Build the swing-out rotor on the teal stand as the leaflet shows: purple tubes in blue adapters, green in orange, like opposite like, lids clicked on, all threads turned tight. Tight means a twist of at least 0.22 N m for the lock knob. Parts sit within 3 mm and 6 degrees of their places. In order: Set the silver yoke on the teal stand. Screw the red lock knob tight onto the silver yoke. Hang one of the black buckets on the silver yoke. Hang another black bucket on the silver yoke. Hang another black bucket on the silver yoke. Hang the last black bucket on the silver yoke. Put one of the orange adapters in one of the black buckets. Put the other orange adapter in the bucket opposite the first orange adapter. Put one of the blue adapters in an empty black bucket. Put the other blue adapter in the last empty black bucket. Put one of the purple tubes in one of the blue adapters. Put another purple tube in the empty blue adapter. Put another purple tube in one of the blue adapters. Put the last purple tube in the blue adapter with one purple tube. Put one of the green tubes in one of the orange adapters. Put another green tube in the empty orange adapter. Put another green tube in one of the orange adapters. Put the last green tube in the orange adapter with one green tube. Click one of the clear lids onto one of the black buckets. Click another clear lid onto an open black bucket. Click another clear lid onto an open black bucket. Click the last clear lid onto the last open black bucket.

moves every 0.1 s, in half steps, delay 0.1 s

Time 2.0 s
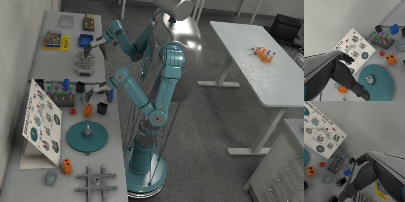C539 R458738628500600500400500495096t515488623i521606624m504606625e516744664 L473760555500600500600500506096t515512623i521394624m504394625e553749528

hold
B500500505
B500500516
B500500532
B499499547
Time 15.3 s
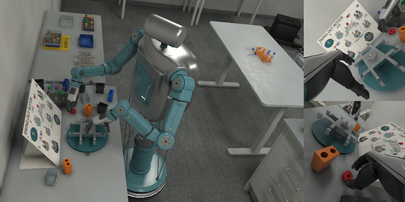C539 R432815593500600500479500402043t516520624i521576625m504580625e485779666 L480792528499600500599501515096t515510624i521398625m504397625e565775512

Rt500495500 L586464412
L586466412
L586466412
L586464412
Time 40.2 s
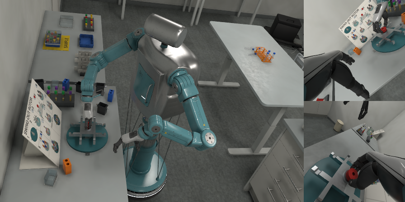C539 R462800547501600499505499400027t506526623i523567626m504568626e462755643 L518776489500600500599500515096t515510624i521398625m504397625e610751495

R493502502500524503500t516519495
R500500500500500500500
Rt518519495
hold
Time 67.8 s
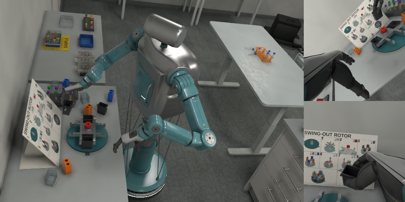C539 R432782559492580440400496508032t515523624i521570625m504571625e469766658 L517776489500600500599500515096t515510624i521398625m504397625e610750495

R548528415499468502500e508500453
R532542446500480500500e512506471
R515546474500490500500e511510489
R503534492
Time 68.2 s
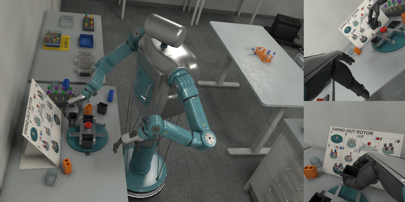C539 R441789544503580440401495489032t515523624i521570625m504571625e470767648 L517776489500600500599500515096t515510624i521398625m504397625e610750495

R500516500
hold
R499502502
hold
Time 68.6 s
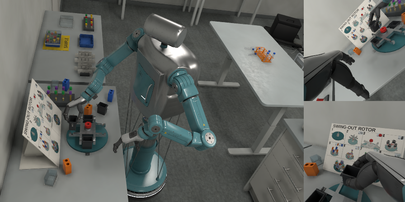C539 R441792544503580440401495488032t515523624i521570625m504571625e471768648 L517776489500600500599500515096t515510624i521398625m504397625e610751495

hold
hold
R499504502499500494500
R496510502500500490500
R496524502
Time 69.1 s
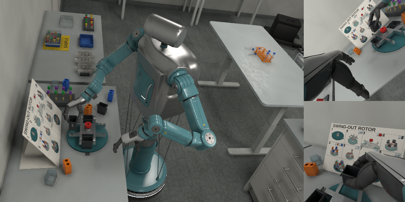C539 R441793544505580440401498488032t515523624i521570625m504571625e471768648 L517776489500600500599500515096t515510624i521398625m504397625e610751495

R499536502
R502550501
R500554500
R501546498
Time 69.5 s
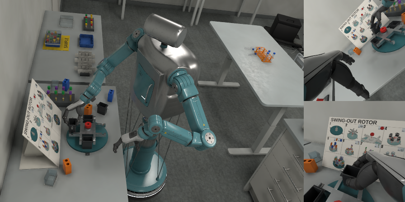C539 R440800544507580440401499488032t515523624i521570625m504571625e473770648 L517776489500600500599500515096t515510624i521398625m504397625e610751495

R501530498
R502522501
R500518503
R499510502
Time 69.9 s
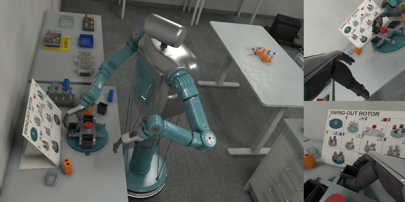C539 R441808544507580440401499488032t515523624i521570625m504571625e476772648 L517776489500600500599500515096t515510624i521398625m504397625e610751495

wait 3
R500500500t501515497i499490498m500495499
Rt500501500i500499500m500499500
Rt500499500i500501500m500501500
Rt500499500i500502500m500502500
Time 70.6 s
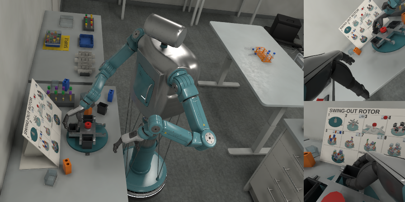C539 R440809544507580440401499488034t515522624i521571625m504571625e476772648 L517776489500600500599500515096t515510624i521398625m504397625e610751495

R500498500t500499500i500502500m500503500
Rt500498500i500502500m500503500
Rt501493500i500507500m500507500
Rt501493500i500508500m500504500
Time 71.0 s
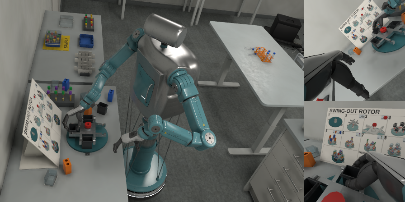C539 R440809544507580440401499488040t515519624i521574626m504575625e476772648 L517776489500600500599500515096t515510624i521398625m504397625e610751495

Rt500496500i500505500m500503500
Rt500497500i500501500
Rt499497500i500499500 L495502514500508500500t500493501i500506500m500505500
Rt499496500 L486508537500520500500t500488501i500512500m500511500
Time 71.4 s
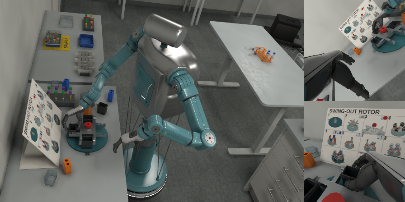C539 R440809544507580440401499488048t516517624i521580626m504579625e476772648 L517776489500600500599500515096t515510624i521398625m504397625e610751495

L475514569500536500500t500488500i500512500m500512500
L464522599500552500500t500490500i500511500m500512500
Rt499495501 L458526614500560500500t500491500i500504500m500511500e439528493
L454526621502564501500t500496500i500504500m500505500e424544504
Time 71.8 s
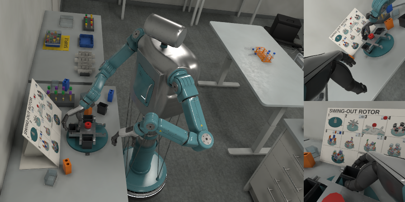C539 R440809544507580440401499488047t516517624i521579626m504579625e476772648 L513779503500600500600500490071t515497625i521411626m504409625e605751493

R503486500t499495500e490494503 L455526624502564501500t500497500i500504500m500505500e410552511
R503460502t499495500e484488505 L456526623502564501500t500498500i500504500e403552518
R496436522503500500500e475482519 L456526623502566501500t500497500e395548528
R484422553510500500500t500501500e467474540 L454524621502566501500t500501500i500500499e391542537
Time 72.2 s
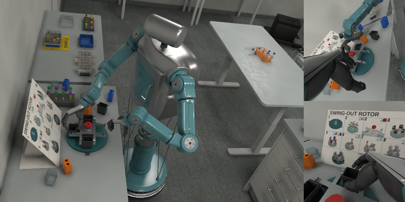C539 R441806544507580440401499488051t515513625i521579626m504579625e474771649 L503785528500600500585500447060t515491625i521416626m504417626e587761495

R474430586514500501500t500503500e461470561 L453526623500564500500t500495500i500504500m500503500
R470450608519500502500e464468579 L453526623500564500500t500499500i500501500m499500500
R465466620522500502500e470464588 L456526623502564501500t500496499i500503500m500501499
R465474624523500503500e475460592 L456526623502564501500t500500499i500499500m500499500
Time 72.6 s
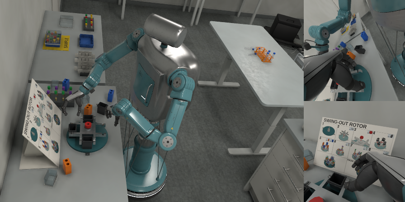C539 R436792560506585447401500488050t515514625i521579626m504579625e467765661 L494790554501600500551499414054t515488625i521419625m504419626e563768504

R465478624523500503500e482458592 L454526621500564500500
R465478624523500503500e489452593 L454524621500562500500i500498500
R463478626523500500500 L455524620502562501500
R466478626523500500500 L458524617502562501500
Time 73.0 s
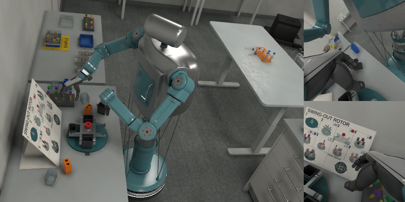C539 R429787587504592461401499489050t515514625i521579626m504579625e464756680 L484796579501600500506500400055t515488624i521418625m504418625e539768520

R466478626523500503500 L464524599502552501500e419460582
R465478624523500503500 L475524569502536501500e441460553
R464478621522500502500 L486520537500520503500e468472526
R467478621522500502500 L495514514e485486506
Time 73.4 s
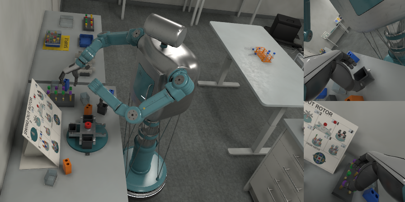C539 R421782617502598479401500489050t515514625i521579626m504579625e466741702 L477802601501600500467500406055t515488624i521418625m504418626e521759538

R467478621523500503500 Le495494496
R467478621523500503500
R468480607519500502500
R476486583514500501500
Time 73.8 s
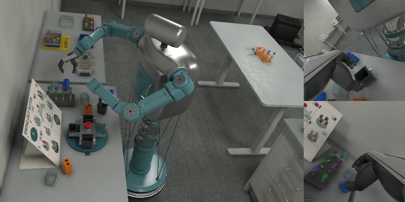C539 R415778640500600493401500488050t515514625i521579626m504579625e471730713 L476803602500600500466500406055t515488624i521418625m504418626e520758538

R485490552510500500500
R493496522
hold
R500500500
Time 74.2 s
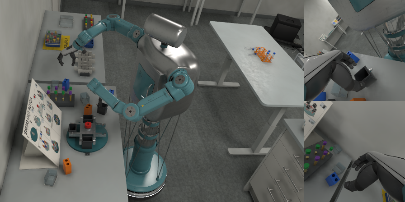C539 R411776652500600500401500488050t515514625i521579626m504579625e475724718 L476803602500600500466500406055t515488624i521418625m504418626e521759538

hold
L500504500
L500518500e496496499
L500534500498502499500t500497501i500503500m500503500e496494499
L500542500498504499500t500491501i500508500m500509500e494492501
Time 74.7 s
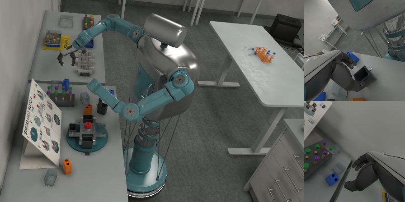C539 R411776652500600500401500488050t515514625i521579626m504579625e475724718 L476804602500600500466500406055t515488624i521418625m504418626e520758538

L502542501t500488500i500512500m500512500e494494501
L500526500t500489500i500512500m500512500e497496500
Lt500498499i500501500m500500499
Lt501484496i499508498m500502498
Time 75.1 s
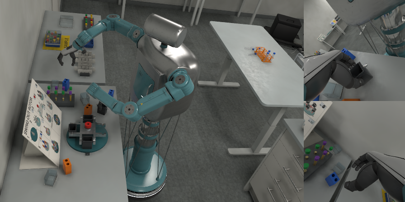C539 R411776652500600500401500488050t515514625i521579626m504579625e475724718 L476812602500600499464500407036t515479625i521428625m504428626e519757538

Lt503469489i499517494m500507496
Lt504463486i499523492m500512496
L500500500t503466487i500523492
Lt503464486i500527491m501516495
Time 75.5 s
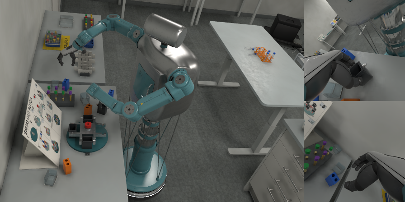C539 R411776652500600500401500488050t515514625i521579626m504579625e475724718 L476812602500600500464500407032t516475623i521428625m504428624e519757538

hold
hold
hold
L501486496500494500500t504465486i498524492m499515495e498490483
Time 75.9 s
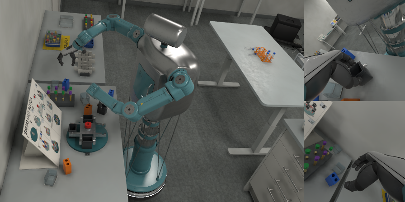C539 R411776652500600500401500488050t515514625i521579626m504579625e475724718 L476812602500600500464500407032t515475624i523429625m505428625e520757538

L501474488500486500500t504466487m499514496e499484462
L503462470503468500500t504467488i497523493e516488434
L505454454503450500500i498523493
L507448442503436500500t504468488
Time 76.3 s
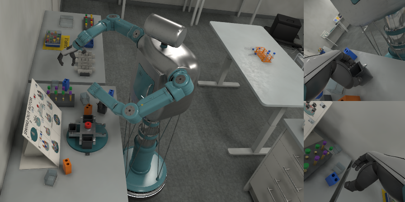C539 R411776652500600500401500488050t515514625i521579626m504579625e475724718 L476808599500600500475500403032t515475624i522429625m504428625e520755530

L509446439503432500500t504469489i500523493e560508415
L509448439504430501500e565510426
L509450439504430501500t504470489i499522493m501513496
L509456439503430500500
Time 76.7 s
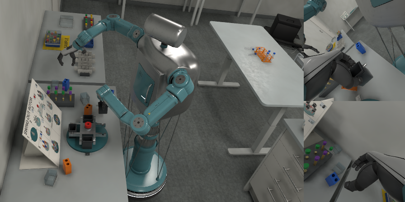C539 R411776652500600500401500488050t515514625i521579626m504579625e475724718 L478797587499600502523502403032t516476624i522429625m504429625e532756512

L509464439503430500500t503470490i498521494m500512496
L508472441502430501500
L509478439502430501500
L509484439502430501500
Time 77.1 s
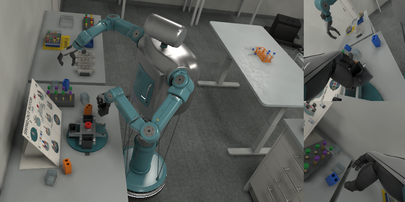C539 R411776652500600500401500488050t515514625i521579626m504579625e475724718 L480788572496600502572505431032t516476624i520428625m504429625e547757501

L508490441500430503500
L508496441500430503500
L508500441500430503500
L508504443499434502500
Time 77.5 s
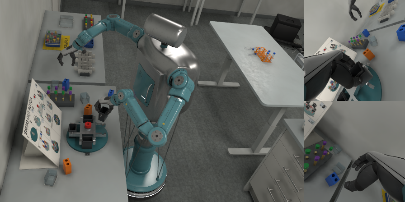C539 R411776652500600500401500488050t515514625i521579626m504579625e475724718 L481786561493600501595507469032t516476624i520429625m504429625e554760500

L506506449499440502500
L504520465499458502500t502471490
L502532481498476499500
L502528491498490499500
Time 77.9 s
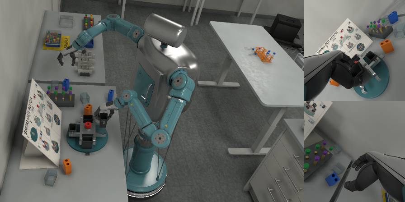C539 R411776652500600500401500488050t515514625i521579626m504579625e475724718 L483788550491600498599509510032t516476624i520429625m504429625e559764502

L501514498
L502506501t501470490
hold
L499502502500500500500
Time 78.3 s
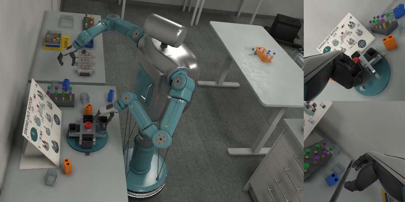C539 R411776652500600500401500488050t515514625i521579626m504579625e475724718 L483792549492600497599508514032t516476624i520429625m504429625e560766503

hold
L500500500
hold
hold
L500502500498504499500
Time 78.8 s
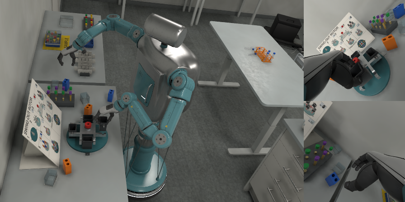C539 R411776652500600500401500488050t515514625i521579626m504579625e475724718 L483792549492600497599508514032t515476624i520429625m504429625e560766503

L502508501500506497500
L502522501
L500536500500502500500
L500548500
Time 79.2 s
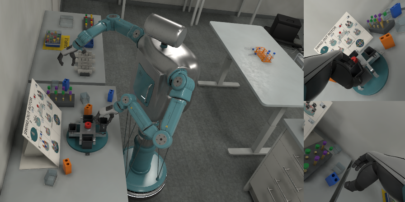C539 R411776652500600500401500488050t515514625i521579626m504579625e475724718 L483796550493600497599507512032t515476624i520429625m504429625e561766503

L500554500
L500544500
L500530500
L500522500
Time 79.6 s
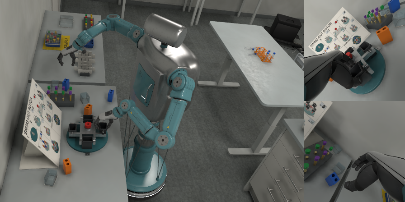C539 R411776652500600500401500488050t515514625i521579626m504579625e475724718 L483805549493600497599507511032t515476624i520429625m504429625e565769504

L502518501
L502510501
hold
hold
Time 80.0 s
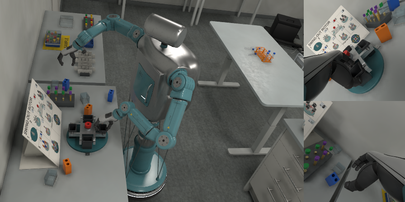C539 R411776652500600500401500488050t515514625i521579626m504579625e475724718 L483809550493600497599508511032t515476624i520429625m504429625e566770505

Lt501471490
hold
L500500500t500485496i500511497m501506498
Lt501500500i500500501m500501500
Lt501501500i500499500m500499500
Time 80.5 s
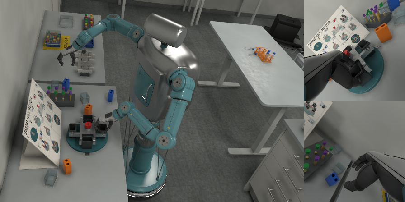C539 R411776652500600500401500488050t515514625i521579626m504579625e475724718 L483809549493600497599508511033t515476624i520429625m504429625e566770505

Lt500501500i500498500m500498500
Lt500501500i500498500m500498500
Lt500502500i500498500m500497500
Lt500507500i500493500m500492500
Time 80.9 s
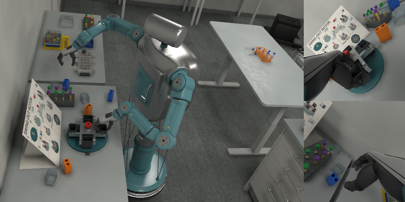C539 R411776652500600500401500488050t515514625i521579626m504579625e475724718 L483809550493600497599508511038t515479624i520426625m504427625e566770505

Lt500508500m500492500
L498500499t500505500i501496500m500492500
Li501500500
L497486500t500499500m501493500e489492494
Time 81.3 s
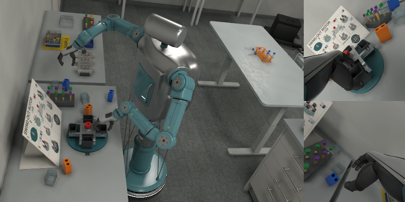C539 R411776652500600500401500488050t515514625i521579626m504579625e475724718 L483808550493600497599508511050t515486624i521420625m504422625e566770505

L497462500m501493501
L489442514500504497500t500496501i500504500m500503501
L476432534500512497500i500504500m500504500
L459446562501520496500t500497500m500505500
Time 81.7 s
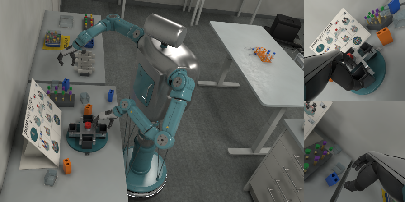C539 R411776652500600500401500488050t515514625i521579626m504579625e475724718 L482802550493600497599507510051t515485624i521421625m505416625e562768504

L444472586501528496500t500500499i500501500
L433496600501532496500t500495499i500503500m500502500e408494553
L431508606501534496500t500499500i500501500m500502500
L431514606502534494500t500498500i500503500
